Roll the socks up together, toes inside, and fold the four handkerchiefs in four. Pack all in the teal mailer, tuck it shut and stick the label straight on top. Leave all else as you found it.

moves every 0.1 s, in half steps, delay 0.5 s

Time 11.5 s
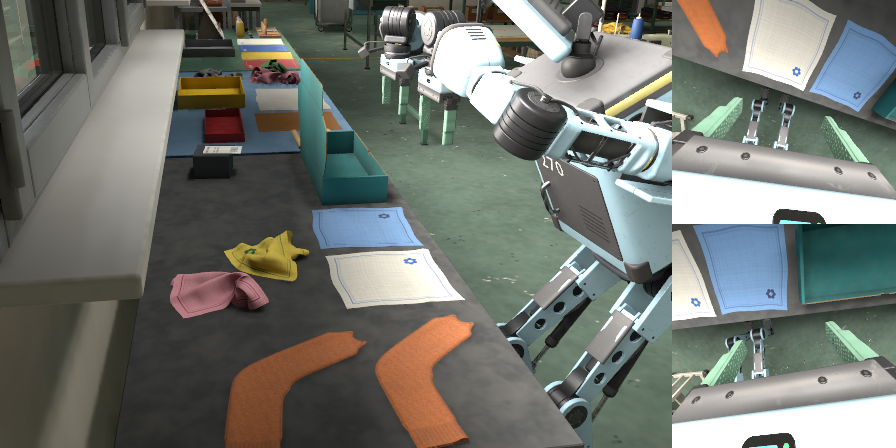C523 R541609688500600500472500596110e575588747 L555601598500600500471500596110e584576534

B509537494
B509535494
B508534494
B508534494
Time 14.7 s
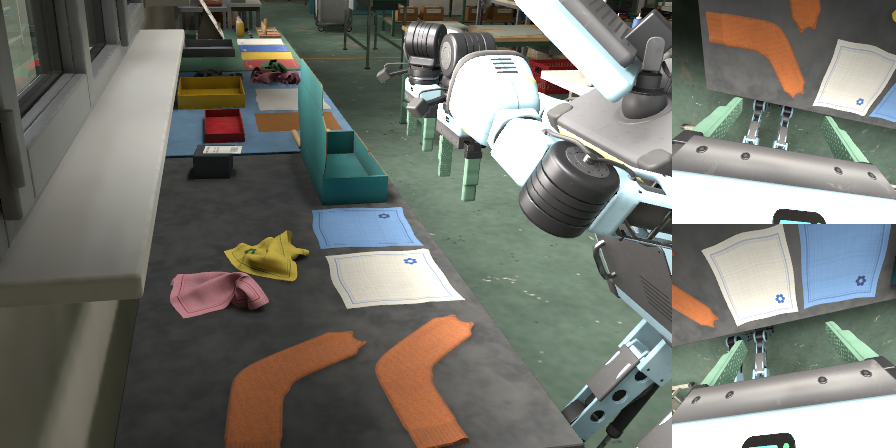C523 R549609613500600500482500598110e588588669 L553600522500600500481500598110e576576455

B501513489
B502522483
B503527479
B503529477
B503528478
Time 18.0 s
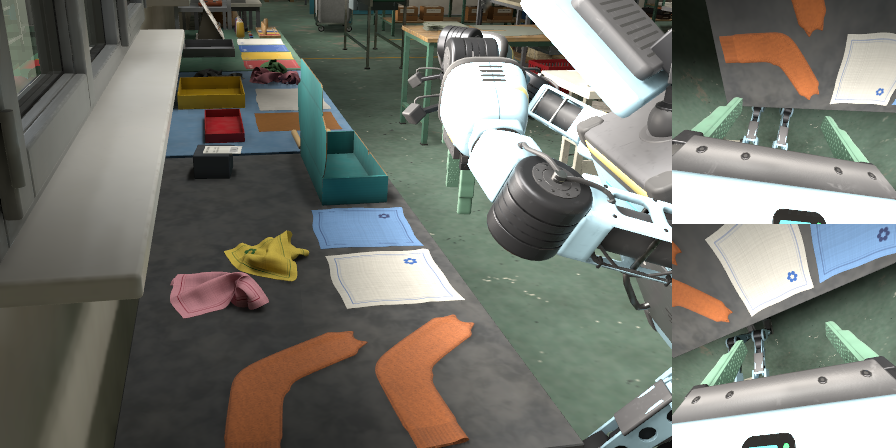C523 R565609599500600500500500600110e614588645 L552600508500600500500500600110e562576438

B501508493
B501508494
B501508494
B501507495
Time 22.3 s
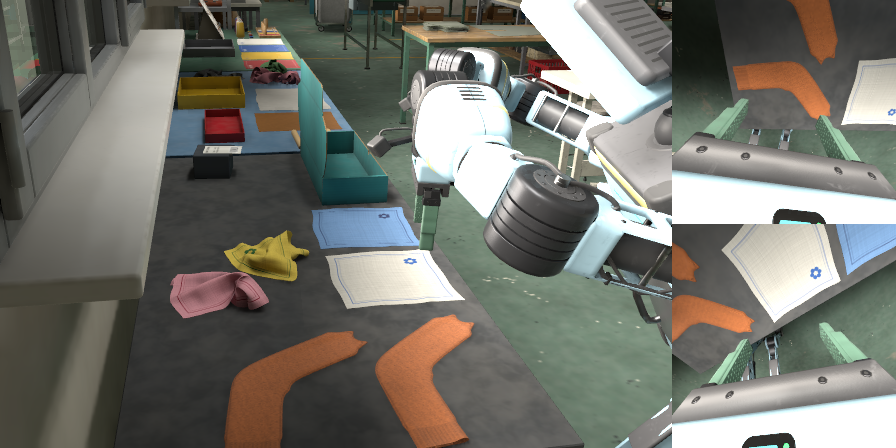C523 R557617579501600500516500599090e607589631 L535611493495600500502500600090e558573422

R456532450500508500495 L446538463500494506495
R456532450500508500500 L446538463500494506500
R456532450499508502495 L446536463500496506495
R457532448499510502500e462506458 L445538461499496504500
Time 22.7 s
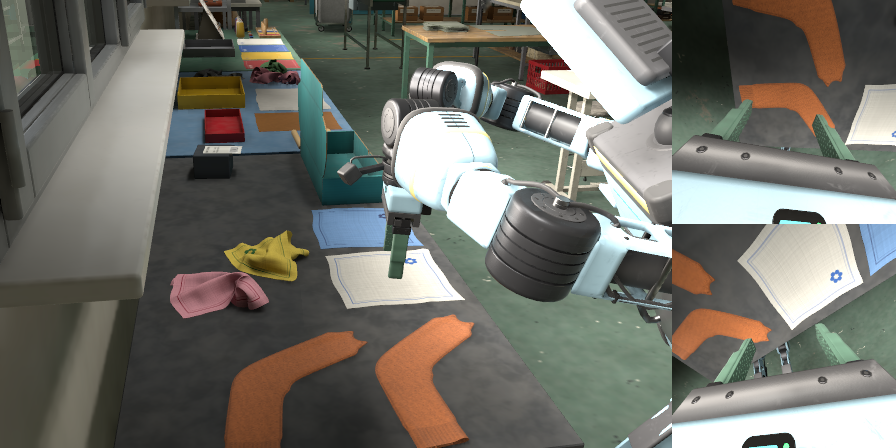C523 R546625566500600500524499597080e593590622 L522620484491600499497501600080e557579415

R457532448499510502495 L445538461499494504495
R456532450500508500500 L446538463500494506500
R456532450500508500495 L445538461500496506495
R457532448499510502500 L445536461498496506500
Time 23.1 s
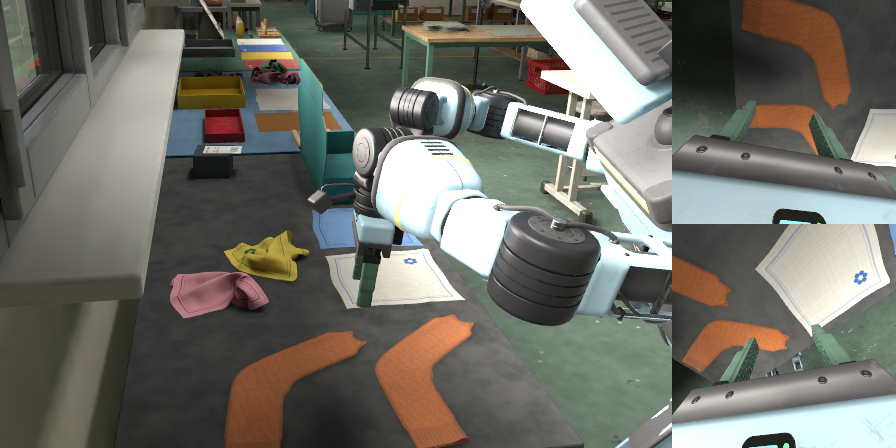C523 R536632555500600500530499596070e583593613 L510628476487599499494500600070e557584411

R456532450499510502495 L447536462498494506495
R458532450499508502500 L446536463500496506500
R456532450500508500495 L446538463500496506495
R457532448500508500500 L446538463498494506500
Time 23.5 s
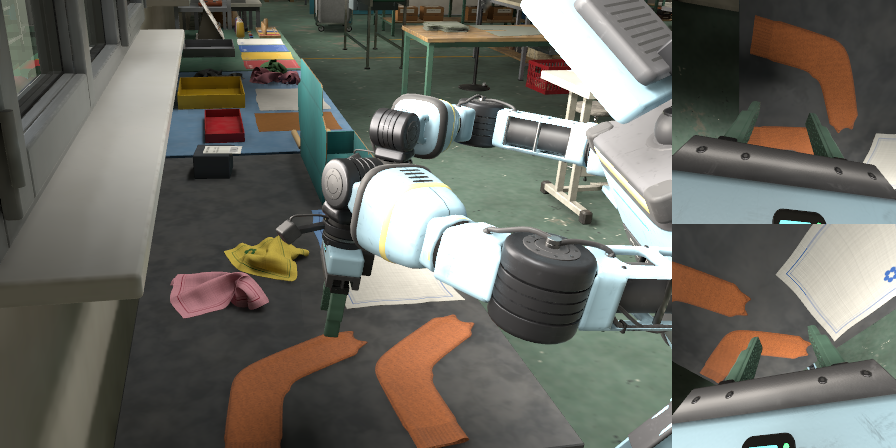C523 R528639546501600500535499594060e577594605 L499636468484599498490500600060e557587411

R456532450499510502495 L447538462498494506495
R458532450499510502500e480506434 L445536461500496506500
R460528453499508502500 L449534466500496506500
R475516470 L469522478
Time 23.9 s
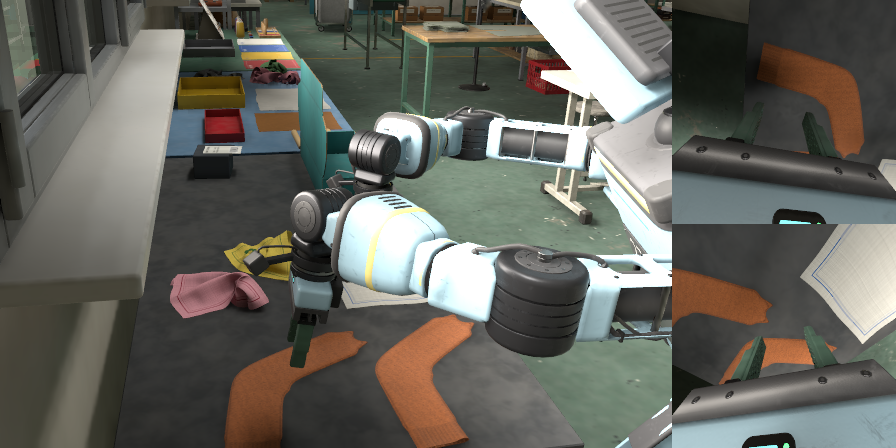C523 R518646535500600500542500591050e570598592 L487644460481598497487500599050e556592411

L490506493
R499500502
hold
R500504500500502500500 L500504500
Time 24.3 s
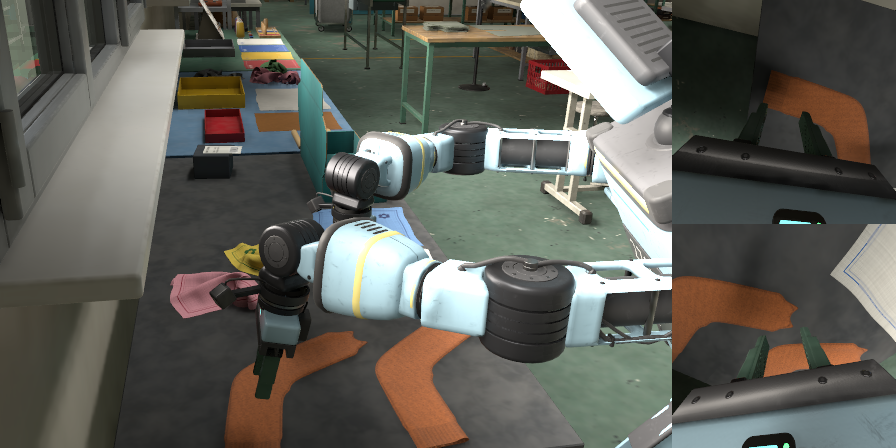C523 R508653522500600500549500587045e564600574 L474653451477597496482500598045e555598417

R498526499500514500500 L496526501
R498548501500526500500 L495550503
R499560502500530500500 L495560503
R499562502500530500500 L495560503
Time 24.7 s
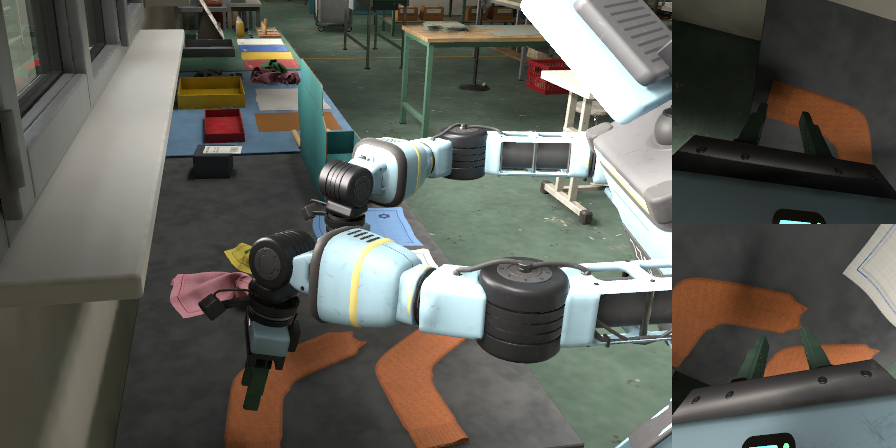C523 R507654521500600500549500587045e564601572 L473654450476597496482500598045e555598418

R499562502500530500500 L494560500
R499558502500528500500 L496560501
R500546500500518500500e504518495 L498544501
R500530500 L498526499
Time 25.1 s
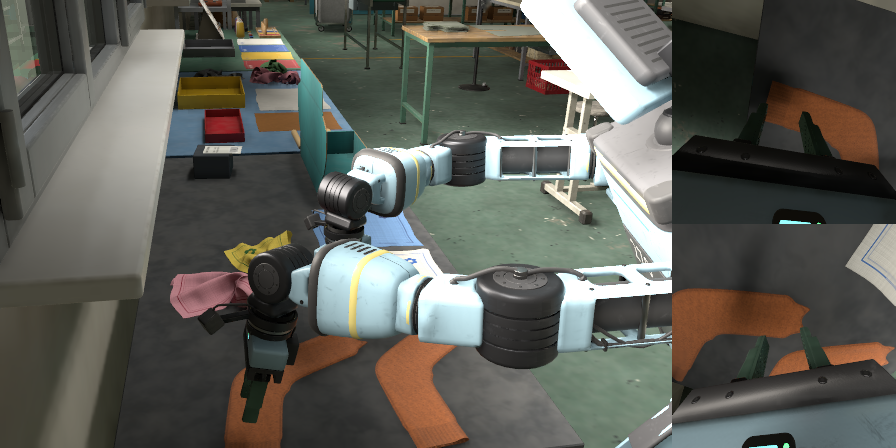C523 R506663521500600500562500578045e564606572 L472662450476597496482500598045e554603420

R500512500 L500512500
R500506500
hold
R500500500
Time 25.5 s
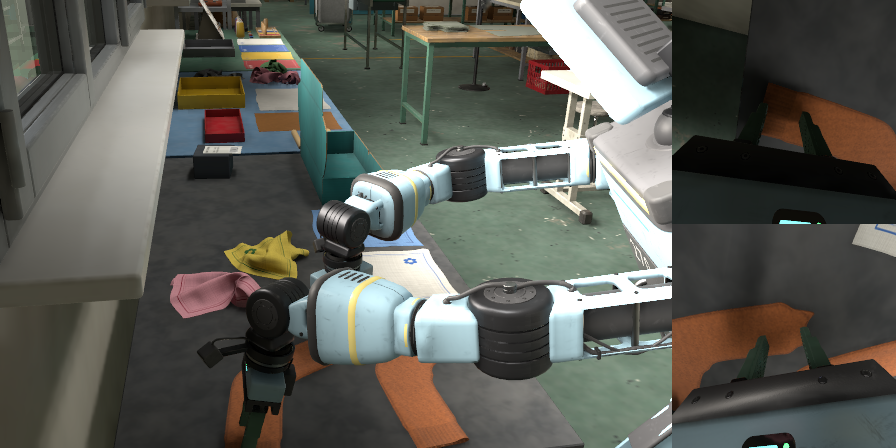C523 R506675522501600500576499565045e565612570 L471674450476597496482500598045e555609424

hold
R500502500 L498502499
R500506500 L498504499
R500508500 L500508500
R500506500 L498508499
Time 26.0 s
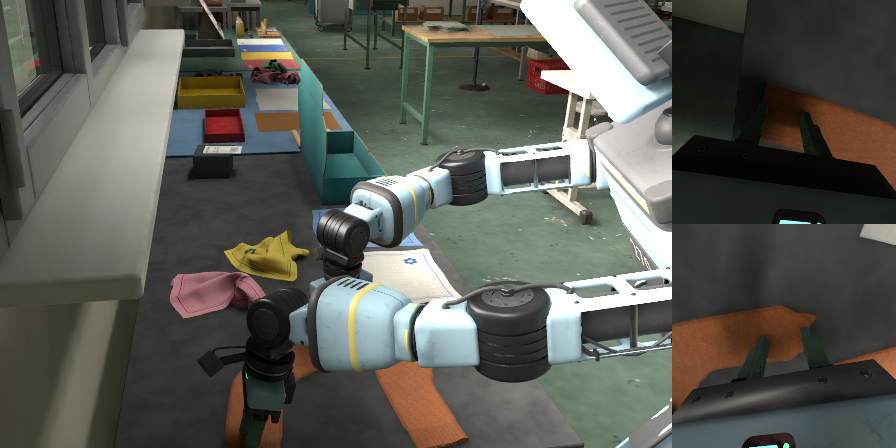C523 R506677521500600500576500565045e565613570 L471676450476597496482500598045e555610425

R500506500 L498508499
R500508500 L498510499
R500508500
R500510500500500500500
hold
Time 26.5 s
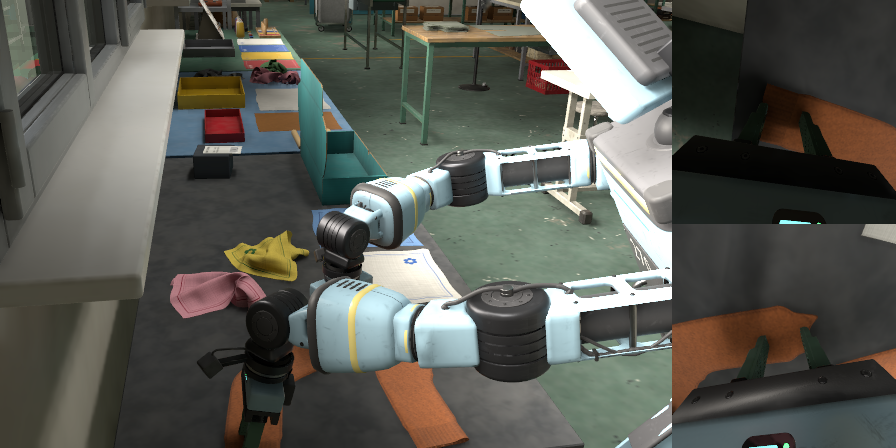C523 R506678522500600500576500565045e565613569 L471677450476597496482500598045e555611426

R500508500
hold
R500508500500500500494 L500510500500500500494
L500508500
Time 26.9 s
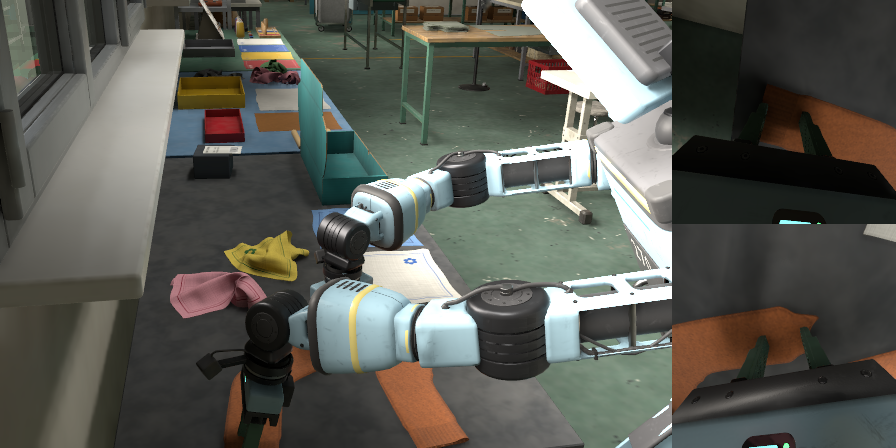C523 R506678522500600500576500565045e565614569 L470677450476597496482500598045e555611427

hold
R499506502
R499506502501500498495 L500510500499500498495
hold
R498508499500500500496 L500510500500500500496
hold
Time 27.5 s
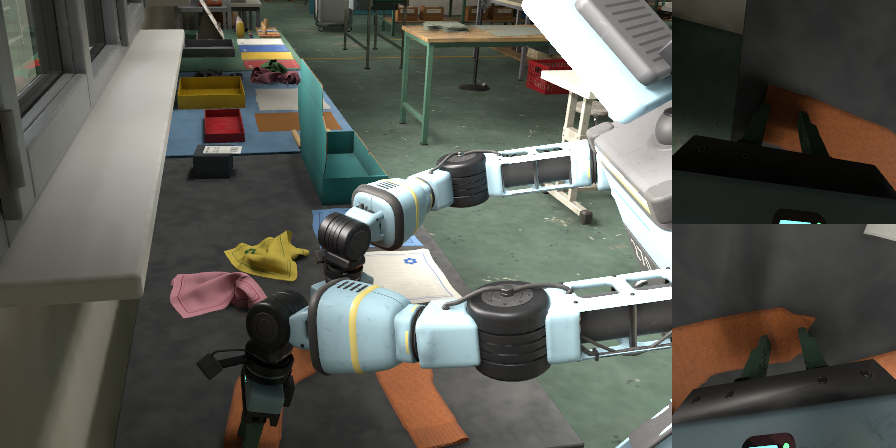C523 R506678521499600500576500565039e565614570 L470677450475597496482500598039e555611426

R500508500500500500494 L501508498500500500494
L501510498
R499506502500500500496 L501510498499500498496
R499508502
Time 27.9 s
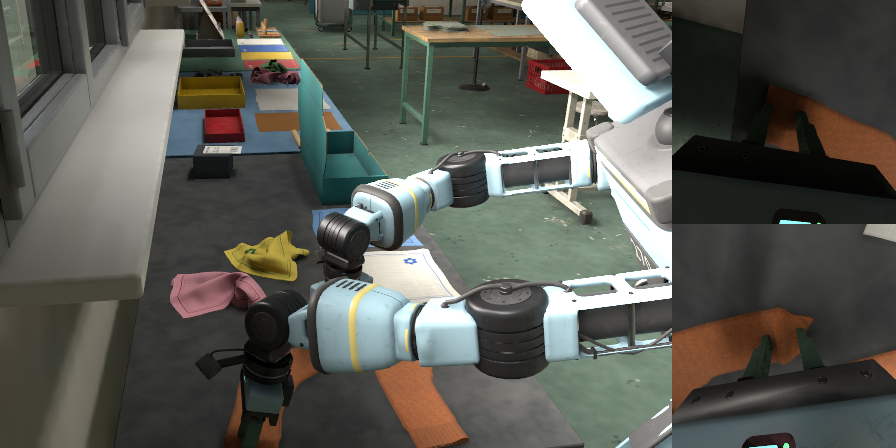C523 R506678522500600500576500565031e565614569 L470677451476597496482500598031e555611428

R499508502501500498495 L501510498501500498495
L501510498500500500500
R499508502502500501495 L501510498500500500495
hold
